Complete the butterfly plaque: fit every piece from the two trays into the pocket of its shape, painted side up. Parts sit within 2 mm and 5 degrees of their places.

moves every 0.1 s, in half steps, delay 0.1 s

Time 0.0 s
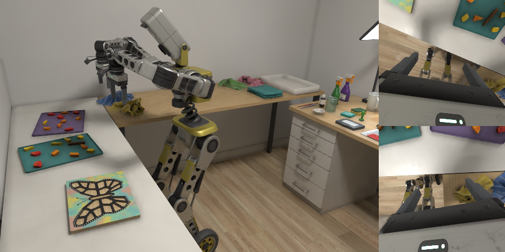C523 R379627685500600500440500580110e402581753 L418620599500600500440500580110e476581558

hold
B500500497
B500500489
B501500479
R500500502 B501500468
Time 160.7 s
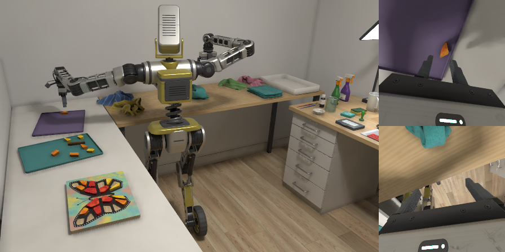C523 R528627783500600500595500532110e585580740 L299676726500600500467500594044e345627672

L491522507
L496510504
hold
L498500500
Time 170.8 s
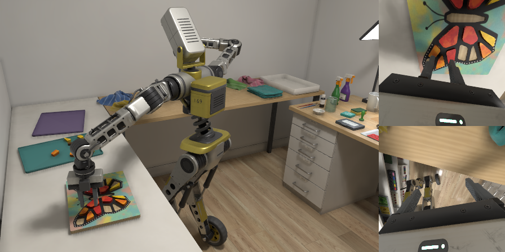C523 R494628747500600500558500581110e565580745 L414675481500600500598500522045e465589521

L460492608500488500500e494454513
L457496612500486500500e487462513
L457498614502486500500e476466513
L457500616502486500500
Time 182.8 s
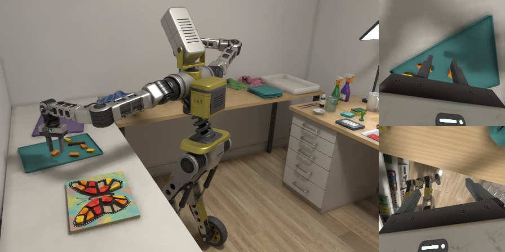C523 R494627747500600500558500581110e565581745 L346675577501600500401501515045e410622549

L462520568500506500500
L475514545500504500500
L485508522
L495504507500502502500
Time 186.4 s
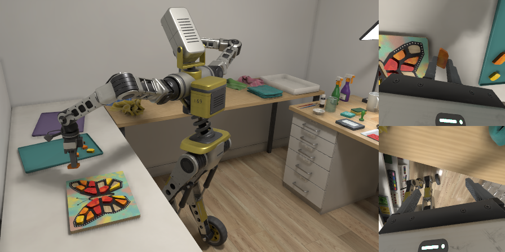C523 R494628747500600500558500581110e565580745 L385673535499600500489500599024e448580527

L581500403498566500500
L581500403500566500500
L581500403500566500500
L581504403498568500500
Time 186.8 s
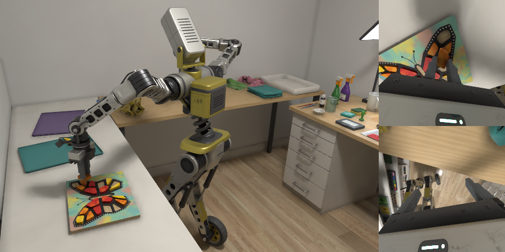C523 R494628747500600500558500581110e565581745 L403673514500600501537500593024e464579525

L582508401498568500500
L580514402498566500500
L572518412498560500500
L561518424498550500500
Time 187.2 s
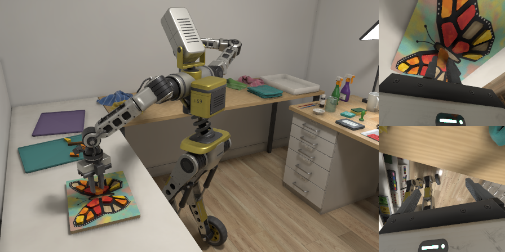C523 R494627747500600500558500581110e565581745 L421676493500600500576500564024e477587523

L544514449500536500500
L526510469500522500500
L512506485498512500500
hold
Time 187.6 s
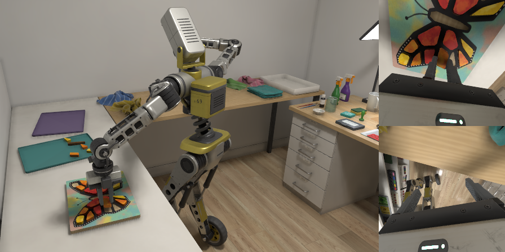C523 R494627747500600500558500581110e565581745 L429679483500600501589500545024e481591522

hold
hold
L498504500
L498508500500502500500
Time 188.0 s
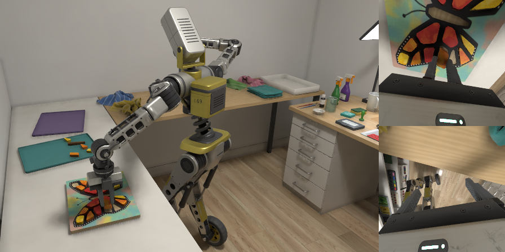C523 R494628747500600500558500581110e565581745 L429679483500600500590500544024e481591522

L498510500
L500512502500502500500
L500512502
L500508500
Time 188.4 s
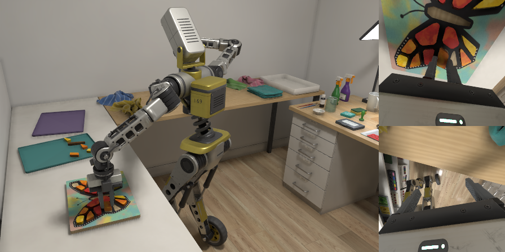C523 R494628747500600500558500581110e565580745 L429682483500600500591500542024e480593522

L500504500
L500502500
L500502500
hold
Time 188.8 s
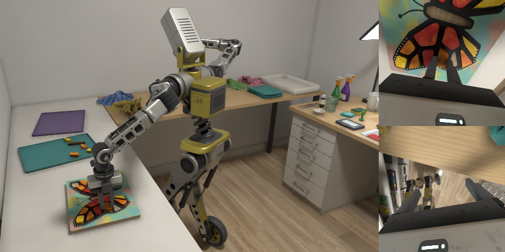C523 R494628747500600500558500581110e565580745 L429682483500600500591500542024e480593522

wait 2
L500500500500500500515
L500500500500500500503
L500492500
L500480500500500500495
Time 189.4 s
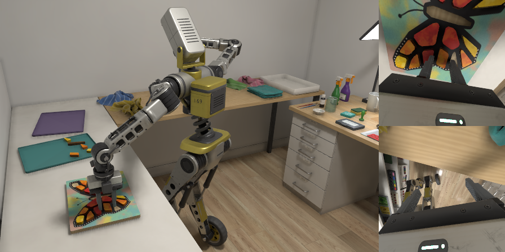C523 R494628747500600500558500581110e565580745 L429682483500600500591500542027e480593522

L495472507500498500500
L488472521500494498500
L473474541500488500511
L459478564500480500500
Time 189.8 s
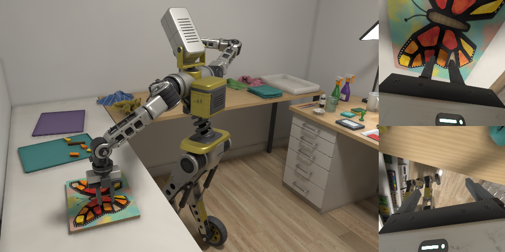C523 R494627747500600500558500581110e565580745 L427677486500600500589500545044e480588523

L446484582500474500500
L439492596502470500500
L434496603502468500500
L434498605500468500500
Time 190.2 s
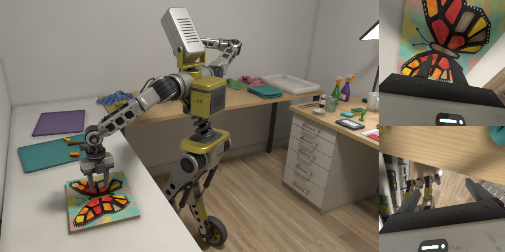C523 R494628747500600500558500581110e565580745 L415674505500600500578500562045e473581524

L432500605500468500500
L432500603502466500500
L434500603502466500500
L434500603502468500500
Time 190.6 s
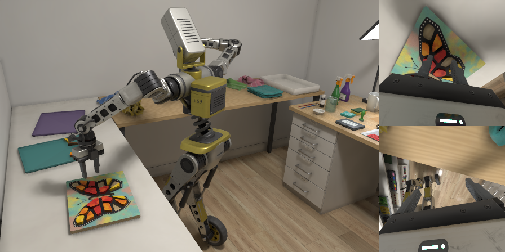C523 R494628747500600500558500581110e565580745 L400673527500600499561501579045e458579525

L434500603500468500500
L434500603500468500500
L432502603502468500500
L432502603502466500500
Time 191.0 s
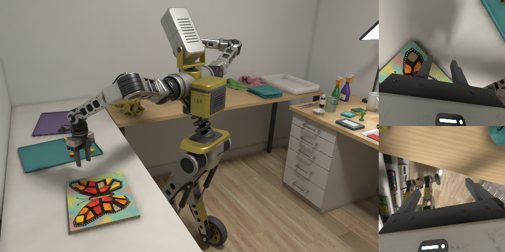C523 R494628747500600500558500581110e565580745 L385673550500600500541500591045e442585527

L432506605500466500500
L432512603500468500500
L437518597500470500500
L444522586500472502500
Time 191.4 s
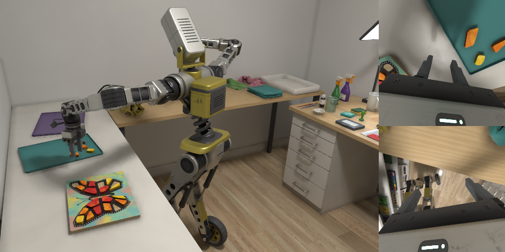C523 R494628747500600500558500581110e565581745 L370675572501600500517500599045e424603533

L456520567500478502500
L471514545500486502500
L485508524500494500500
hold
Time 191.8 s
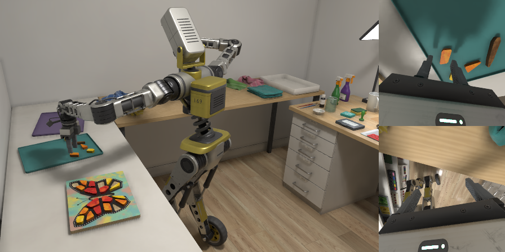C523 R494628747500600500558500581110e565581745 L362679585500600499503501600045e416614540

L498500502
hold
hold
L500508500500500500495
L500516500
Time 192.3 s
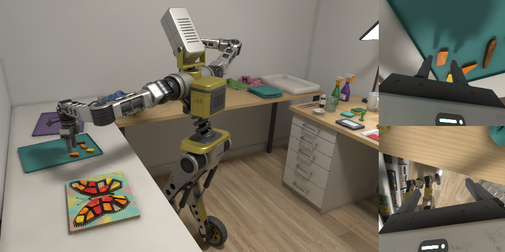C523 R494628747500600500558500581110e565581745 L361679586500600500503500600045e416615540

L500522500
L500522500
L500518500502500502500
L500512500
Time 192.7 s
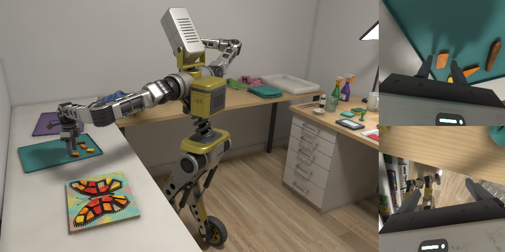C523 R494628747500600500558500581110e565581745 L361684586500600500503500600041e416616541

L500506500500500500495
hold
L500500500500500500495
hold
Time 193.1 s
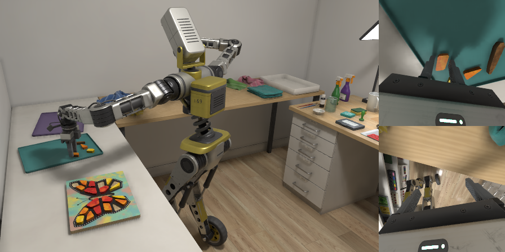C523 R494628747500600500558500581110e565580745 L361685586500600500503500600030e416616541

L500500500500500500495
hold
L500500500500500500495
hold
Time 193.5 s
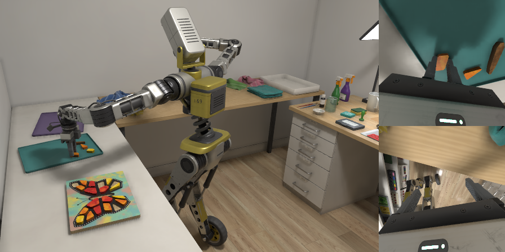C523 R494628747500600500558500581110e565580745 L361685586500600500502500600024e416616541

L500500500500500500495
L500496500
L500482500
L502466498
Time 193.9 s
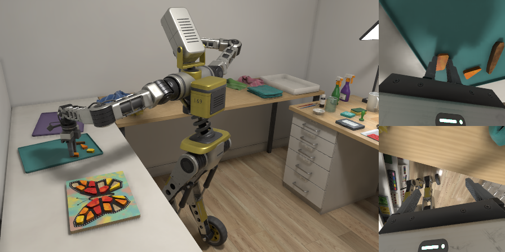C523 R494628747500600500558500581110e565581745 L361684586500600500503500600024e416615540

L509462489500506500500
L521466474500514500500
L538470452500526500500
L554476432500536500500
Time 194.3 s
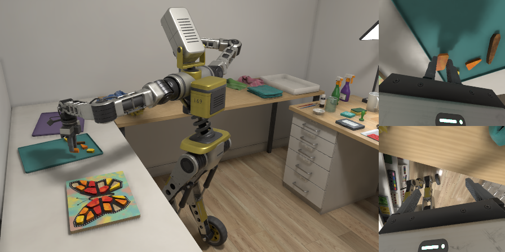C523 R494628747500600500558500581110e565580745 L366676580499600500513500599024e421607535

L566484417500544500500e571406460
L575492410500550498500e580410467
L575496406500552498500e581420477
L575498406500552500500e582432483
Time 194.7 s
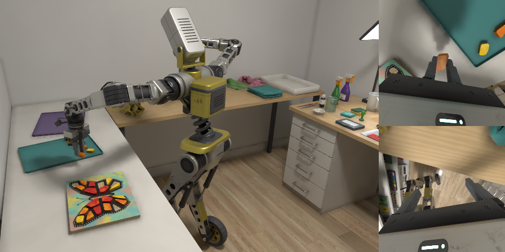C523 R494628747500600500558500581110e565581745 L381674561500600500548500588024e438587528

L575500406500552500500
L575504406500552500500
L575510406500552500500
L575514408498550498500
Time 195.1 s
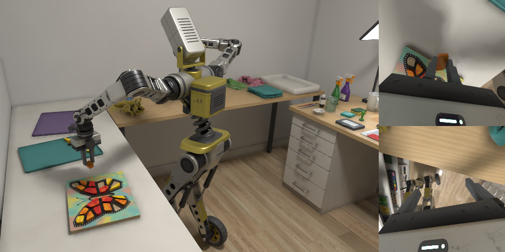C523 R494628747500600500558500581110e565580745 L398675541499600501577500563024e455578526

L568516415498546498500
L556518428498540500500
L540516448500530500500
L524510468500518500500
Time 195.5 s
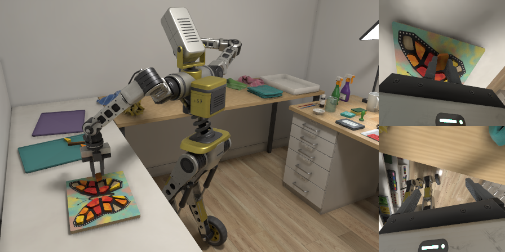C523 R494628747500600500558500581110e565580745 L411678525500600501592500538024e466577525

L510504487500508500500
L502502496
L500500498498500500500
L500500500
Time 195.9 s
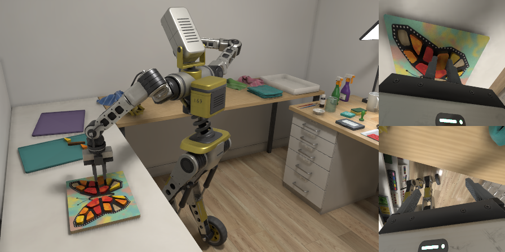C523 R494628747500600500558500581110e565580745 L412679523500600500594500535024e467577525

hold
hold
L500504500
L500508500
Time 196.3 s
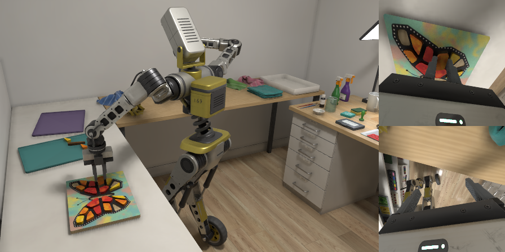C523 R494628747500600500558500581110e565580745 L412679523500600500594500535024e467577525

L500512500
L500512500500498500500
L500510500
L500508500
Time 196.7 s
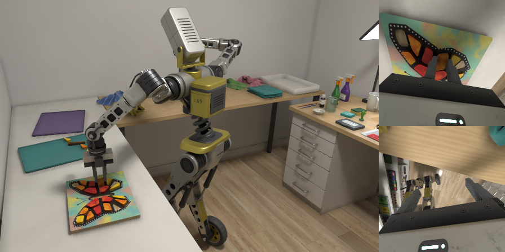C523 R494627747500600500558500581110e565580745 L412682523500600500593500536024e466578525

L500506500
hold
L500502500
hold
hold
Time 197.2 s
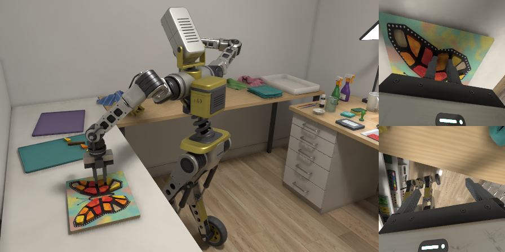C523 R494628747500600500558500581110e565580745 L412683523500600500593500536024e465579525

hold
L500500500500500500514
L500500500500500500503
L500492500
L500478500
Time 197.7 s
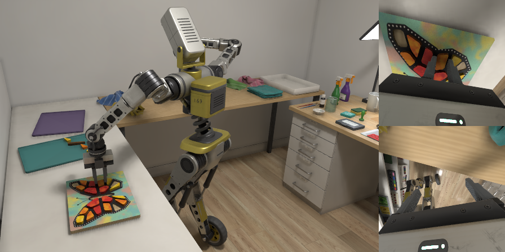C523 R494627747500600500558500581110e565580745 L412682523500600500593500536027e465579525

L495472507
L488472521500498500500
L473476541500496500517
L457478564500494500500
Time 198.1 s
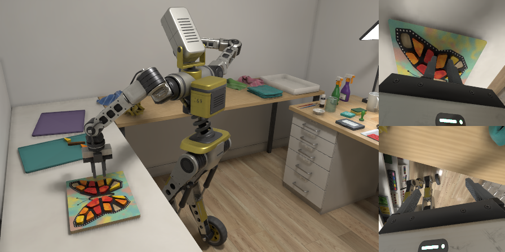C523 R494627747500600500558500581110e565580745 L409676528500600500593500537042e465576526

L442484582500492498500
L435492593502490498500
L430496601502488500500e428532500
L430498603500488500500
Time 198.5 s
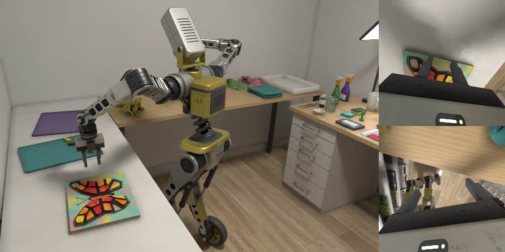C523 R494627747500600500558500581110e565580745 L395674548500600500590499544044e451579526

L430500603500488500500
L430502603500488502500
L430500603500490502500
L430500601500490500500
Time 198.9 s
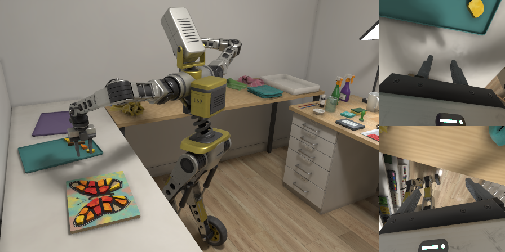C523 R494627747500600500558500581110e565580745 L379674570500600500586500551044e433592529

L428500601500488500500
L428500603500488502500
L430500603502490502500
L430502603502490500500
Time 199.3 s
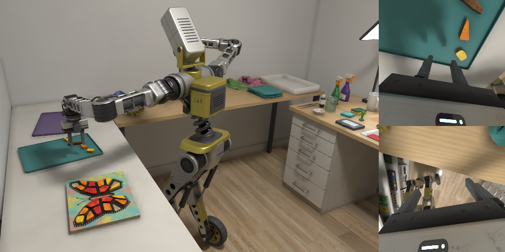C523 R494627747500600500558500581110e566580745 L364673592500600500581500559044e415615541

L430508603500488500500e432568603
L430514605500488502500
L432516599500490502500
L442522588500492502500
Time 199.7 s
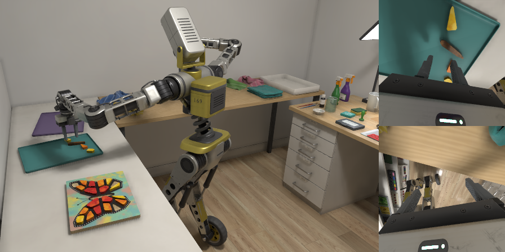C523 R494628747500600500558500581110e565580745 L349676614501600501575499566044e401627565

L454520567500494502500
L469516543500496502500
L481510522
hold
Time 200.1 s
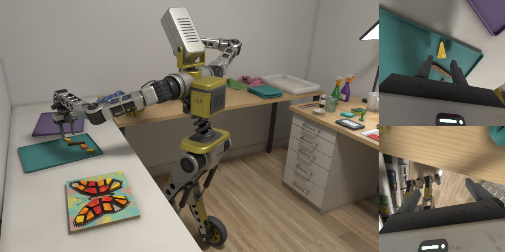C523 R494628747500600500558500581110e565580745 L341679625501600500573499569044e397629580

L498500502
hold
hold
L500508498500500500495
L500516498
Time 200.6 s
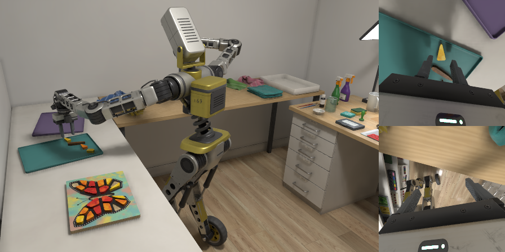C523 R494628747500600500558500581110e565580745 L341680625500600500573500568044e397629580

L500522500500500500495
L500522500
L500518500
L500512500
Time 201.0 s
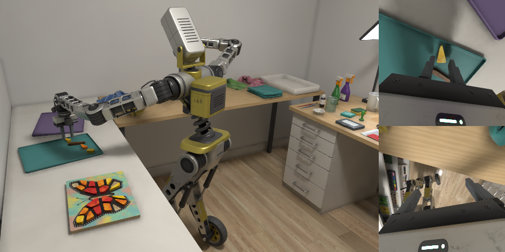C523 R494628747500600500558500581110e565580745 L341684625500600500573500568034e398630580

hold
L500502500500500500495
hold
L500500500500500500495
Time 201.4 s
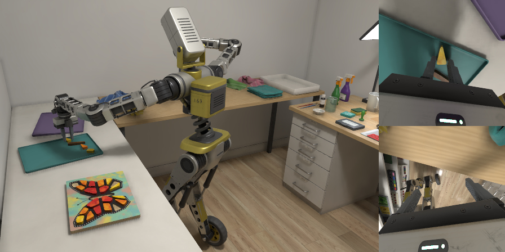C523 R494628747500600500558500581110e565580745 L341685625500600500573500568029e398631580

hold
L500498502500500500495
hold
L500498500
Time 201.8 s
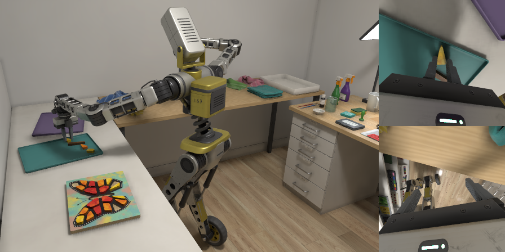C523 R494628747500600500558500581110e565580745 L341685625500600500573500568023e398631580

L500484498
L502466496500500500495
L510460487
L519466474500502500500
